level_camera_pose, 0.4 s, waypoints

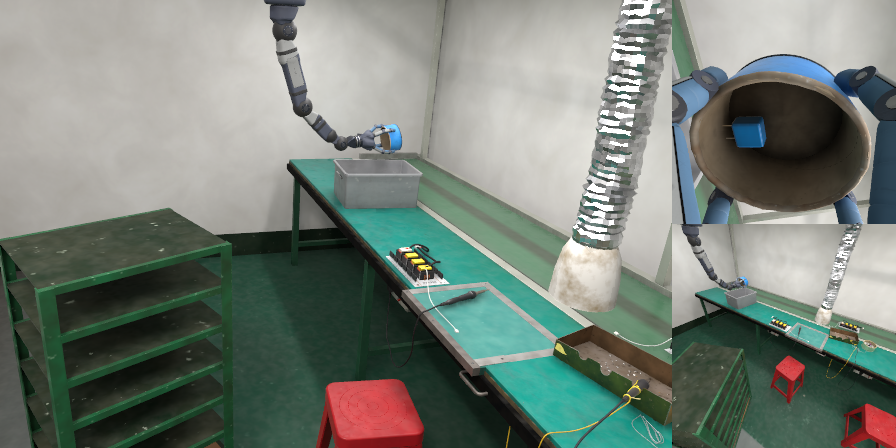R 291 519 2699, 94 -10 34, 19 -67 -72, 122, tips 0 -68 147, 64 -2 147, 0 70 148, -74 -2 147. Base. Camera 849, 2 34 94, 100 -6 0
R573630925594490534519433428122t500500500i500500500m500500500r500500500 B500500500

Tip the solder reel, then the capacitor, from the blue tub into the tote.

R568624923591476533510435425107t500515501i477500499m503480501r522498502
